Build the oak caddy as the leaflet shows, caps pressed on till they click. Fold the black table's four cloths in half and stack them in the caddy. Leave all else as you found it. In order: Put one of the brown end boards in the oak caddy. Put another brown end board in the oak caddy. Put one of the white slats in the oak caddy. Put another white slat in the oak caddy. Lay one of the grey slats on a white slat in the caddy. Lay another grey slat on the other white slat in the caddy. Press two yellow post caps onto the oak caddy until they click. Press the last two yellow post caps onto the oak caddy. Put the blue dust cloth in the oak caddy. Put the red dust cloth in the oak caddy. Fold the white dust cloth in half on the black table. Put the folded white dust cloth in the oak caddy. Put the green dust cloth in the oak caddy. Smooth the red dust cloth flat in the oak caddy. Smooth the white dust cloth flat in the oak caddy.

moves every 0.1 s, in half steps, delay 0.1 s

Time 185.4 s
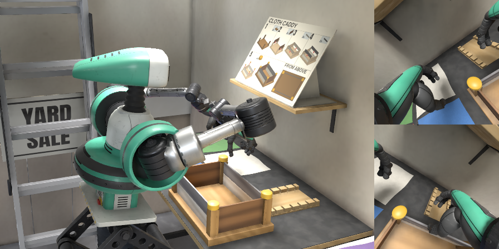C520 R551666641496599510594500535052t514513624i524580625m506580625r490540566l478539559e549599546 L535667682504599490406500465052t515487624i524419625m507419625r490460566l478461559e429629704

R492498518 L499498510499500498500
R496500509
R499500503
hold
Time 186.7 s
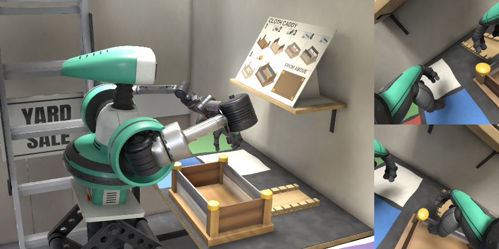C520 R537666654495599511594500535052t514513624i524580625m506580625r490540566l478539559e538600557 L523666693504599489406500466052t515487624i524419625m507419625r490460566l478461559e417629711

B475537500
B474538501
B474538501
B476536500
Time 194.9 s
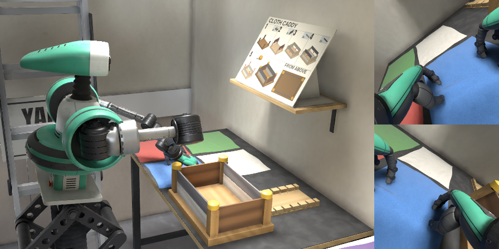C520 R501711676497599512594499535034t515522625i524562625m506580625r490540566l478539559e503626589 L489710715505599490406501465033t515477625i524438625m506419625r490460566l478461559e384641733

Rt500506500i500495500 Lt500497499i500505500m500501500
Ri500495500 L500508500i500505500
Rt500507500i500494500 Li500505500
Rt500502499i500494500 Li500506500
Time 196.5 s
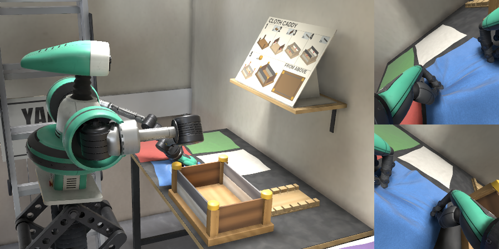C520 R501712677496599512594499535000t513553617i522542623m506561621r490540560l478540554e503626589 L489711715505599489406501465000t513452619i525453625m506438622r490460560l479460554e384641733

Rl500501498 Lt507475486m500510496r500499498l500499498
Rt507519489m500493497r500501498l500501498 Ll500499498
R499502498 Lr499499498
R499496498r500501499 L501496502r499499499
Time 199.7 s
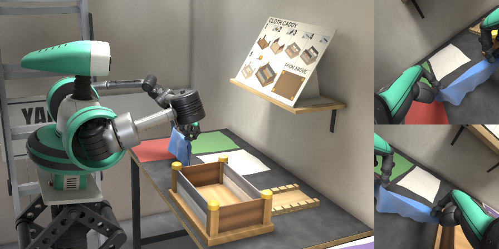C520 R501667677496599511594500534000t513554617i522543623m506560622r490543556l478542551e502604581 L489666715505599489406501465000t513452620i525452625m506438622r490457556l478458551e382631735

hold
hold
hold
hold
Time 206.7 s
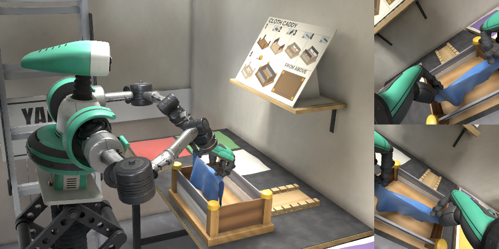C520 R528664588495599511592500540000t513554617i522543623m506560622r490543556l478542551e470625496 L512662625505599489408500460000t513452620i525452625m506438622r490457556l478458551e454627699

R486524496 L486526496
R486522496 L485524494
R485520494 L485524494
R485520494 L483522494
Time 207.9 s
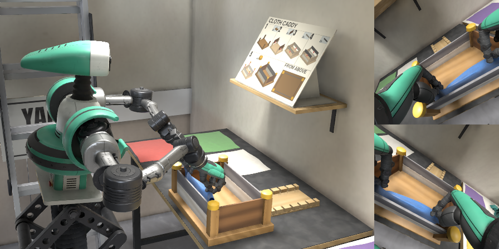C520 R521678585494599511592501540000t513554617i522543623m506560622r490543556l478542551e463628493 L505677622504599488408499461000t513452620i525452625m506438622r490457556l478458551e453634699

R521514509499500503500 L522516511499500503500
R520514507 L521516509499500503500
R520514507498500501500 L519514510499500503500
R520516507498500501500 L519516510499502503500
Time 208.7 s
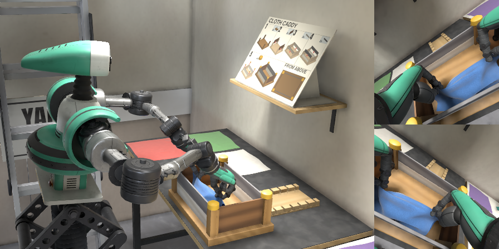C520 R530685589491599510592505540000t513554617i522543623m506560622r490543556l478542551e473626498 L514684626500599487408495461000t513452620i525452625m506438622r490457556l478458551e452637700

R517518506499500503500 L517518509
R516514505499500503500 L517516509498500501500
R514510504 L514512508
R508508502 L510508506
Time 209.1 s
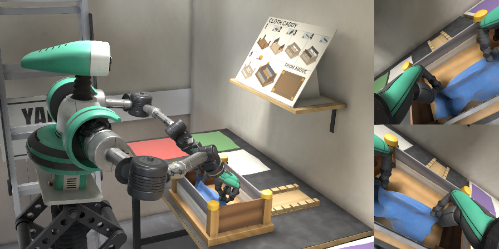C520 R533689591489599509591507540000t513554617i522543623m506560622r490543556l478542551e477625501 L517688627499599486408493462000t513452620i525452625m506438622r490457556l478458551e452639699

R505504502 L506504503501500502500
hold
hold
hold
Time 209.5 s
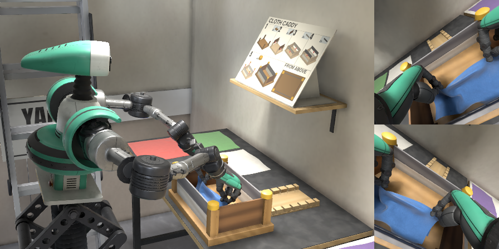C520 R534690591489599509591507540000t513554617i522543623m506560622r490543556l478542551e479625502 L518689628498599486408493462000t513452620i525452625m506438622r490457556l478458551e452640699

hold
R500500500 L501500502
R503502501 L502502503
R504504500 L505502504
R507506501 L507504505
R508506502498500501500 L507506505
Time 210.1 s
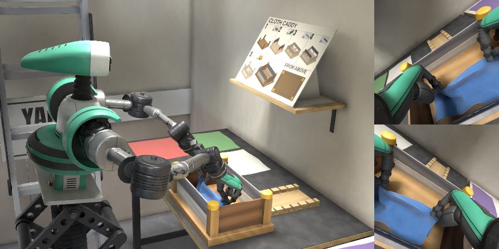C520 R535691591489599509591507540000t513554617i522543623m506560622r490543556l478542551e479625502 L519690628498599486408493462000t513452620i525452625m506438622r490457556l478458551e452640699

R508506502 L507506505
R507506501 L507506505
R507508501 L507506505
R507508501 L507508505
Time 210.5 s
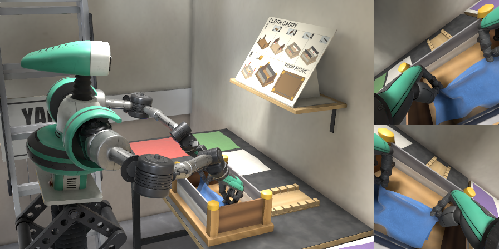C520 R537692592488599508591507540000t513554617i522543623m506560622r490543556l478542551e481625503 L521691629498599486408493462000t513452620i525452625m506438622r490457556l478458551e452641699

R507506501 L507508505e502496499
R508506502 L509506504
R508506502 L509506504
R508506502e508492507 L507506505
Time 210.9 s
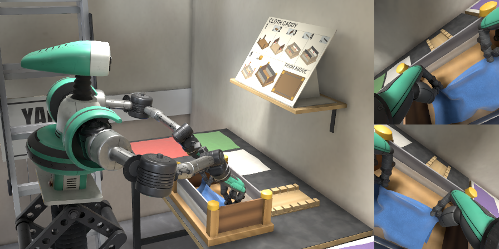C520 R538694593488599508591507540000t513554617i522543623m506560622r490543556l478542551e482625505 L523693629498599486408493462000t513452620i525452625m506438622r490457556l478458551e453640698

R509508500499500503500 L507506505498500501500
R509506500 L507506505
R507508501 L507508505
R507506501 L507508505
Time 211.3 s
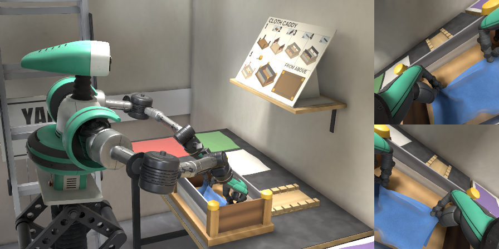C520 R540696593487599508591509540000t513554617i522543623m506560622r490543556l478542551e484624506 L524695630498599485408492462000t513452620i525452625m506438622r490457556l478458551e453641698

R508506502 L507506505
R508508502 L508506507
R507508501 L508506507
R507508501 L507508505
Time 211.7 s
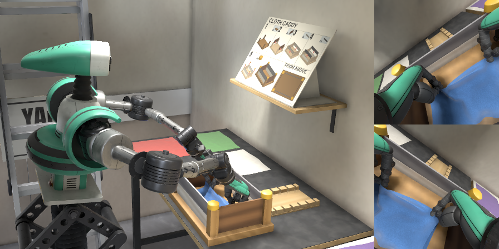C520 R542697594487599508591509540000t513554617i522543623m506560622r490543556l478542551e486624508 L526696631498599485408492462000t513452620i525452625m506438622r490457556l478458551e453642697

R507506501 L507508505
R507506501 L506506506
R507508501 L506506506
R506508503 L507508505
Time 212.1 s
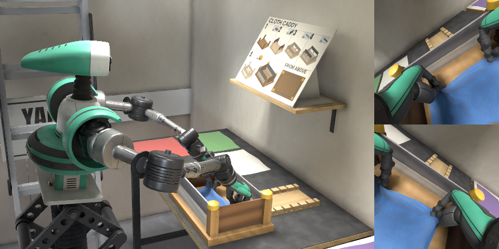C520 R543699595487599508591509540000t513554617i522543623m506560622r490543556l478542551e487624509 L528698631498599485408492462000t513452620i525452625m506438622r490457556l478458551e453643697

R508508502 L507508505
R507506501 L507506505
R507506501 L507506505
R505506502 L505506504
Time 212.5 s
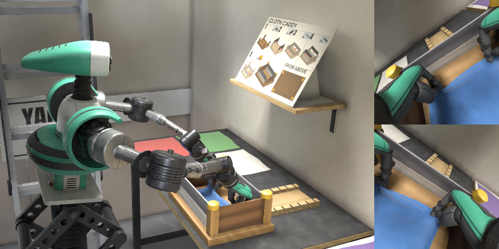C520 R545701595487599508591509540000t513554617i522543623m506560622r490543556l478542551e488625510 L529700632498599485408492462000t513452620i525452625m506438622r490457556l478458551e453643696

R504504500 L505504504
hold
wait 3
Rt506514492i496490495m500494498r500500501l500500501 Lt506480489i494515492m500508497r500500501l500500501
Rt503496502i501505501m500501501r500499502l501498504 Lt504498498i498500498m500502500r500502504l500500503
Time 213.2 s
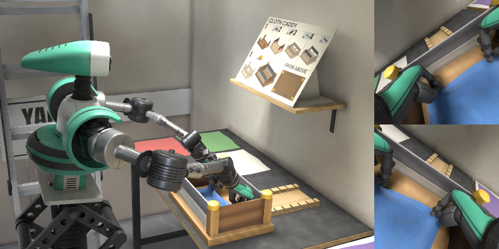C520 R546702596487599508591509540000t513554617i522543623m506560622r490543556l478542551e489625511 L530701632498599485408492462000t513452620i525452625m506438622r490457556l478458551e453644696

Rt502476506i502521503m500507503r500498505l501498506 Lt503518504i501483502m500495503r500502508l501502507
Rt501471507i502523502m500509503r500498508l501498506 Lt503525505i501482501m501493503r500502508l500502504
Rt502473506i501518502l500499504 Lt504529506i500481500m501493502l500501502
Ri499510500l500499503 Lt501514502r500501503l500500502
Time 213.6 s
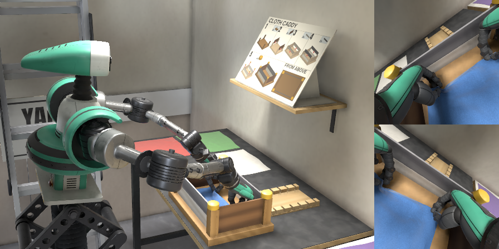C520 R546702595487599508591509540010t514537622i524559625m506566624r490541561l479540556e489625511 L530701633498599485408492462012t515464622i525439626m506434624r490459563l479460556e453644696

Ri499505500r500500502l500500502 Lt500503500i499496499m500499500
Rr500500502 Li500499500r500500501
Ll500500501
hold
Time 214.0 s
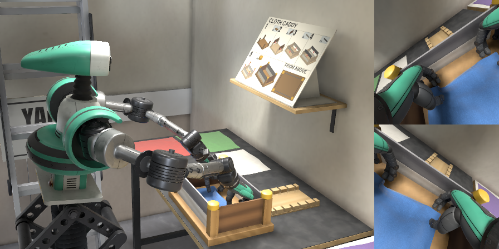C520 R546702595487599508591509540030t515524624i524569626m506569625r490540566l478539560e489625511 L530701633498599485408492462031t516476624i524430625m507430625r490460566l478460558e453644696

hold
hold
Ll501501501
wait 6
R498490501 L498490501
R498478501 L497478499
R497464499 L497464499501500502500
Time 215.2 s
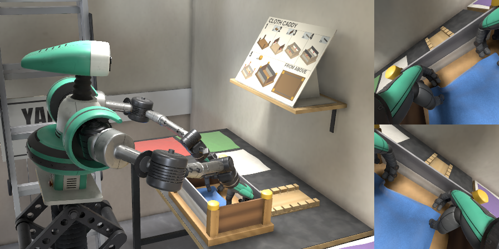C520 R546700595487599508591509540030t515524624i524569626m506569625r490540566l478539560e489625511 L530699633498599485408492462031t516476624i524430625m507430625r490460566l479461560e453644696

R496454500 L497454499e505474504
R496444500499500498500 L496444497e505468504
R495438498 L495440498502500499500
R493436499501500497500 L494438497
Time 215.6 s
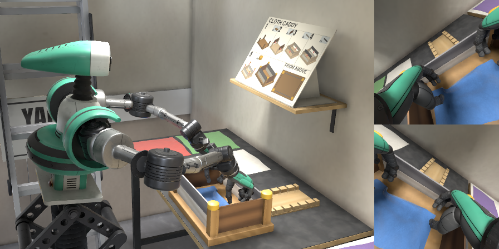C520 R545690595488599508591508540030t515524624i524569626m506569625r490540566l478539560e487623509 L529689632497599486408492462031t516476624i524430625m507430625r490460566l479461560e454639697

R492438498 L491440496501500497500
R491440496501500497500 L492438498503500496500
R492440498503500496500 L492440498503498496500
R493446499 L494446497e503472501
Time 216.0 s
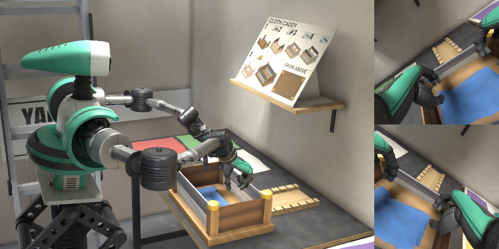C520 R543676595491599508592505540030t515524624i524569626m506569625r490540566l478539560e484621506 L527675632500599487408495462031t516476624i524430625m507430625r490460566l479461560e454633698

R495456498502500499500 L495456496501500497500e503474501
R496470497501500497500 L496470497
R497482499 L497480499
R500490500
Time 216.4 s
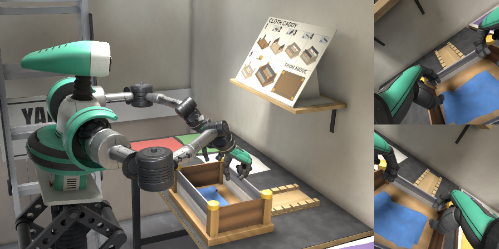C520 R542668594492599510592503540030t515524624i524569626m506569625r490540566l478539560e482621505 L526667631501599488408496461031t516476624i524430625m507430625r490460566l479461560e455629698

R500496500
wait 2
L500498500 B500500501
B500500508
B500500520
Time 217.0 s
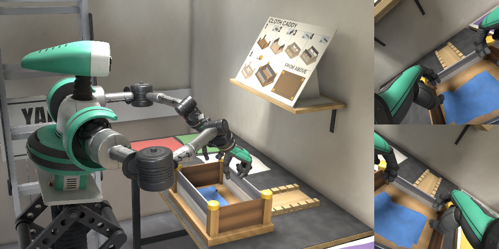C520 R542667594492599509592503540030t515524624i524569626m506569625r490540566l478539560e482621505 L526666631501599488408496461031t516476624i524430625m507430625r490460566l479461560e455628698

B500500535
B500500548
B500500559
B500500566
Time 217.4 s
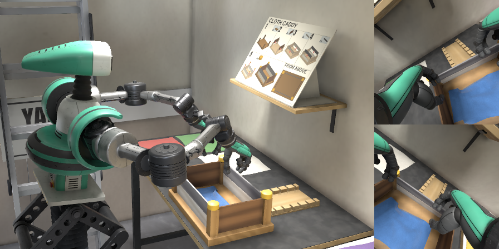C520 R543667608491599509587503549030t515524624i524569626m506569625r490540566l478539560e492621513 L523666643502599488412496452031t516476624i524430625m507430625r490460566l479461560e445628703

B500500571
B500500572
B500500571
B500500566
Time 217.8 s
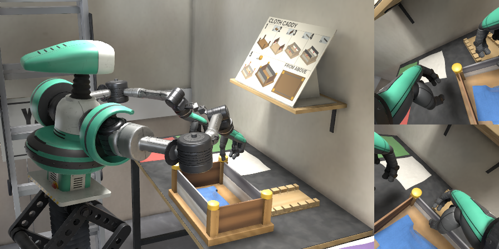C520 R540667638490599507575503566030t515524624i524569626m506569625r490540566l478539560e509621534 L513666668505599489424496435031t516476624i524430625m507430625r490460566l479461560e424628710

B500500558
B500500547
B500500534
B500500519
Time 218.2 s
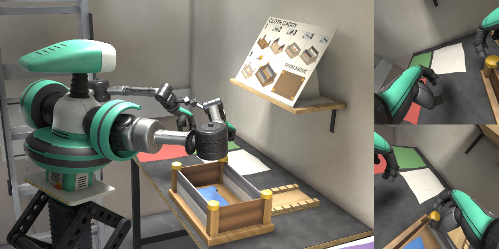C520 R532667662489599505562503578030t515524624i524569626m506569625r490540566l478539560e521621554 L500666687507599489437496422031t515476624i524430625m507430625r490460566l479461560e405628712

hold
hold
R493500508500502500500t500499500i500501500m500502500 L496500509500502500500t500503500i500497500m500497500 B500500500
R486500519500504500500t500493500i500507500m500507500 L488500523500504500500t500507500i500494500m500493500
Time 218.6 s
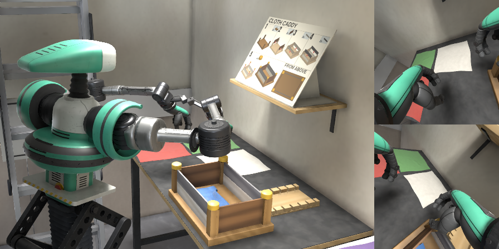C520 R530667666489599504559503580030t515524624i524569626m506569625r490540566l478539560e522621558 L498666690507599490440496420031t515476624i524430625m506430625r490460566l479461560e402628712

R476500532500506500500 L481502540500506500500
R469502543502508499500 L476502552500508500500
R462502551502510499500 L472502561500510500500
R459502553499512498500 L470502565501512497500
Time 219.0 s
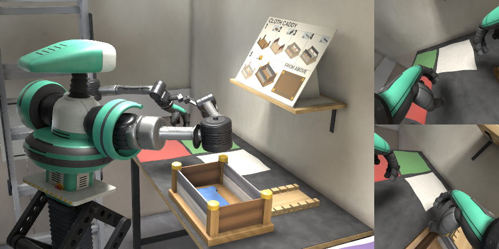C520 R525667672489599505563503578043t515518624i524576626m506576625r490540566l478539560e524619565 L494667698507599490436496423043t515482624i524425625m507424625r490460566l479461560e395629715

R458502556499512498500 L469502568501512497500
R458502556502512499500 L467504569500510500500e447500516
R458502556502512499500 L469504568500510500500e450498514
R458502556502512499500e496484575 L471502567502512499500
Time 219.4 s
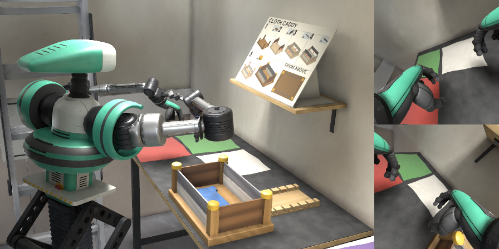C520 R516668684490599506570503572044t515517624i524576626m506576625r490540566l478539560e526616580 L487667713507599489430497429044t515483624i524424625m507423625r490460566l479461560e383630720

R458502556502510499500e490480577 L469502568500512500500
R458500556502510499500e486482577 L469502568500510500500
R458502556502512499500e483490576 L470502565501510497500
R458504556502512499500 L470504565502510499500
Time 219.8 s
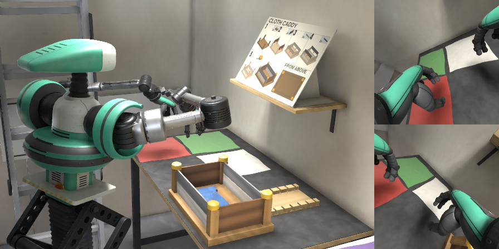C520 R507669697491599508575502566044t515517624i524576626m506576625r490540566l478539560e524612597 L481668727506599489424498435044t515483624i524424625m507423625r490460566l479461560e374630721

R459500557502512499500 L472500568502512499500
R458504556500512500500 L469506568500512500500
R456502557502510499500 L469502568500510500500
R456500557502510499500 L470502565500510500500
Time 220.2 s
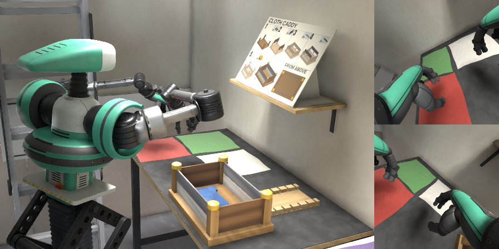C520 R497670709492599509581501558044t515517624i524576626m506576625r490540566l478539560e519611613 L474669742506599489419499442044t515483624i524424625m507423625r490460566l479461560e367631722

R456502557501512497500 L472502564501510497500
R456502557502512499500 L470502565502512499500
R456502557502512499500 L470502565500512500500
R456502557502512499500 L473502566500510500500
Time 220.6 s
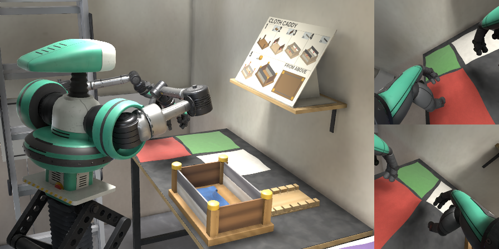C520 R488670722494599510586501551044t515517624i524576626m506576625r490540566l478539560e510612628 L467669757506599489414500449044t515483624i524424625m507423625r490460566l479461560e364633722

R456502557502512499500 L472504564502510499500
R458502556502510499500 L472502561502512499500
R463500548502508499500 L474502556502510499500
R470500540502508499500 L480500546502508499500
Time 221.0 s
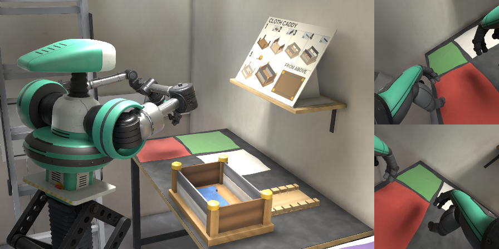C520 R478671734495599511590500543044t515517624i524576626m506576625r490540566l478539560e496614641 L461670771506599489410500457044t515483624i524424625m507423625r490460566l479461560e366633722

R479500528502506499500 L487500530
R486500517502504499500 L492500518500502500500
R495500507e492510507 L496500509
Le499496503
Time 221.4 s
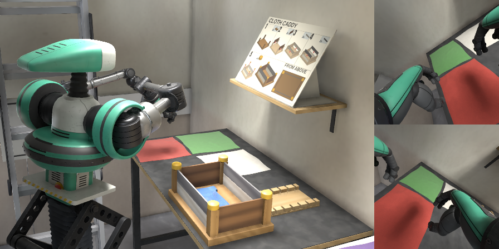C520 R473671741496599511592500539044t515517624i524576626m506576625r490540566l478539560e487616647 L458670778506599489408501460044t515483624i524424625m507423625r490460566l479461560e370633721

hold
hold
hold
hold
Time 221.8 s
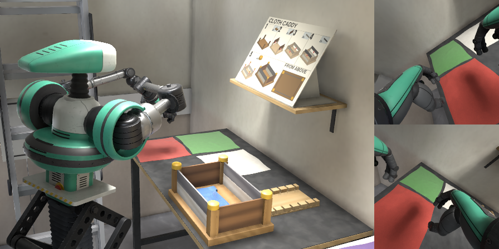C520 R473671741496599512592499539044t515517624i524576626m506576625r490540566l478539560e487617648 L458670779506599489408501460044t515483624i524424625m507423625r490460566l479461560e370633722

R500508500 L502508499
R500520500e501518502 L502520499
R499534498e504536503 L502532499500502500500
R501544497e506544499 L502542499
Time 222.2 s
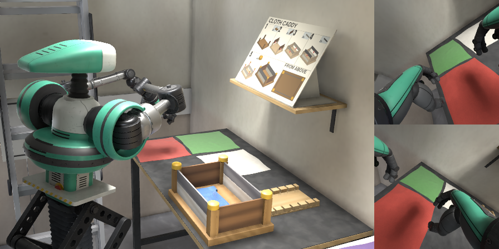C520 R473673741496599512592499539044t515517624i524576626m506576625r490540566l478539560e487618648 L458672779506599489408501460044t515483624i524424625m507423625r490460566l479461560e370634722

R501552497e503552501 L502552499
R499556498e500556500 L502554499
R499558498e497548499 L502556499
R501558497500502500500e496536500 L502556499503502501500
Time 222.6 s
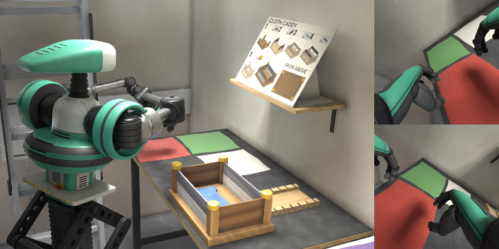C520 R473684741496599512592499539044t515517624i524576626m506576625r490540566l478539560e488629648 L458683779506599489408501461044t515483624i524424625m507423625r490460566l479461560e370638721

R501556497 L503556498
R498558497 L503558498
R498556497e490540499 L503556498
R500556496e489546497 L502556499500502500500
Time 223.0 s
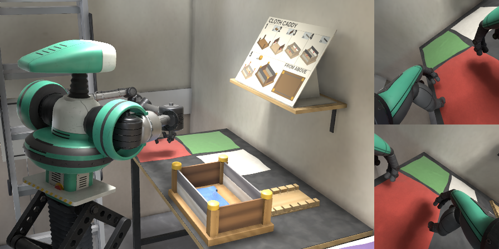C520 R473697741496599511592500538044t515517624i524576626m506576625r490540566l478539560e487636648 L459696779505599490408501462044t515483624i524424625m507423625r490460566l479461560e372643720

R501548497 L502548499
R501540497501500497500 L502540499
R499528498 L502526499
R500516500 L499516498
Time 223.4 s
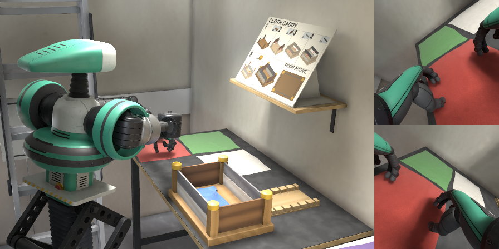C520 R473708740496599512592499538044t515517624i524576626m506576625r490540566l478539560e485643647 L460707779505599489407501463044t515483624i524424625m507423625r490460566l479461560e376647718

R500506500 L499506498
R499502498 L500502500
hold
hold
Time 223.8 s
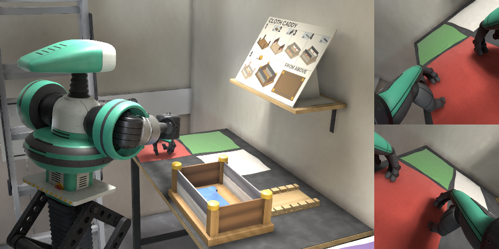C520 R473710740497599512592498538044t515517624i524576626m506576625r490540566l478539560e484644647 L460709779505599489407501463044t515483624i524424625m507423625r490460566l479461560e376648718

hold
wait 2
L499496498
hold
hold
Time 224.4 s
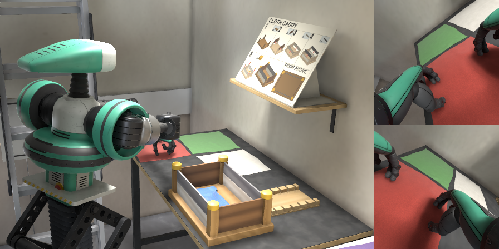C520 R473710740497599512592498538044t515517624i524576626m506576625r490540566l478539560e484644647 L460709778505599489407501463044t515483624i524424625m507423625r490460566l479461560e376648718

L500500500
hold
R500500500
R500502500 L500504500
R500506500 L502506499
R500506500 L501506497
R498504501 L499506498
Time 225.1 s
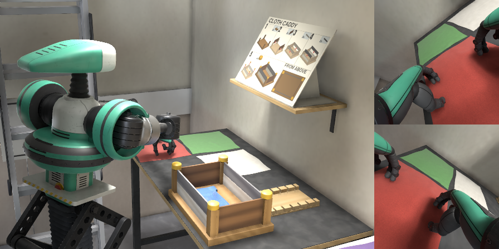C520 R473711740497599512592498538044t515517624i524576626m506576625r490540566l478539560e484645647 L460710778505599489407501462044t515483624i524424625m507423625r490460566l479461560e377649717

R498504501 L499506498
R500506500 L499506498
R500506500 L500508500
L500508500
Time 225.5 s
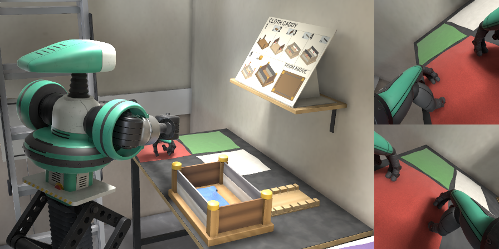C520 R473711740497599512592498538043t515518624i524576626m506576625r490540566l478539560e483645647 L460710778506599490407501462044t515483624i524424625m506423625r490460566l479461560e377649717

L499508498m500500501
Rm500501501
Lm500500502
Lt499499501
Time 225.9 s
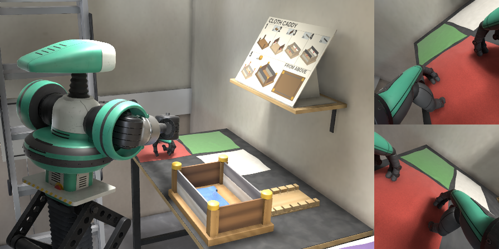C520 R473711740497599512592498538043t515518624i524576626m506576625r490540566l478539560e483645647 L460710778506599490407502462044t515483624i524424625m506424625r490460566l479461560e377649717

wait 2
Rt500505500i500494499m500495500 Lt500495499i500504500m500505500
Ri500494500 L497510499500500500500t500494499
hold
Rt500505500i500496500m500499500 L497510499498500501500t500496500i500504500m500500499
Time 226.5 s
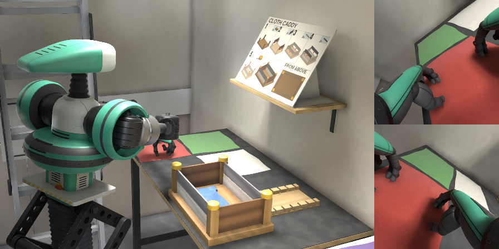C520 R473711740497599512592498538040t515518624i524571625m506575625r490540566l478539560e483645647 L460710778507599491407503462037t515479624i524428625m506425625r490460566l479461560e376649717

Rt500505500i500494500 Li500504500
Rt500505500 Lt500496500i500504500
Rt500506500i500495500m500499500 Li500504500m500499500
Rt500506500i500494500 L500508500t500497500i500504500
